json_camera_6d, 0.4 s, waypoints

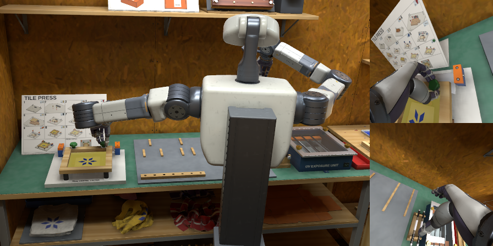R 346 -195 1842, -4 93 36, 4 -36 93, 96, tips 15 -12 123, 21 106 124, 4 106 125, -13 107 122, -28 104 102. L -392 92 1878, -4 93 35, 63 30 -72, 31, tips 17 -23 124, 24 -70 125, 5 -69 125, -10 -43 56, -22 -42 51. Base. Camera 869, 4 -93 -36
{"right": {"position": [0.346, -0.195, 1.842], "rotation": [-0.998, -0.049, 0.027, 0.042, -0.355, 0.934], "gripper": 0.096, "thumb": [0.015, -0.012, 0.123], "index": [0.021, 0.106, 0.124], "middle": [0.004, 0.106, 0.125], "ring": [-0.013, 0.107, 0.122], "little": [-0.028, 0.104, 0.102]}, "left": {"position": [-0.392, 0.092, 1.878], "rotation": [0.777, -0.195, 0.598, 0.628, 0.299, -0.719], "gripper": 0.031, "thumb": [0.017, -0.023, 0.124], "index": [0.024, -0.070, 0.125], "middle": [0.005, -0.069, 0.125], "ring": [-0.010, -0.043, 0.056], "little": [-0.022, -0.042, 0.051]}, "base": [0.000, 0.000, 0.000]}

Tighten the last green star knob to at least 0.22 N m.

{"right": {"position": [0.346, -0.195, 1.842], "rotation": [-0.998, -0.049, 0.027, 0.043, -0.355, 0.934], "gripper": 0.096, "thumb": [0.015, -0.012, 0.123], "index": [0.021, 0.106, 0.124], "middle": [0.004, 0.106, 0.125], "ring": [-0.013, 0.107, 0.122], "little": [-0.028, 0.104, 0.102]}, "left": {"position": [-0.392, 0.090, 1.878], "rotation": [0.781, -0.194, 0.594, 0.624, 0.300, -0.722], "gripper": 0.049, "thumb": [0.016, -0.014, 0.124], "index": [0.024, -0.079, 0.125], "middle": [0.005, -0.078, 0.125], "ring": [-0.010, -0.041, 0.061], "little": [-0.022, -0.039, 0.055]}, "base": [0.000, 0.000, 0.000]}
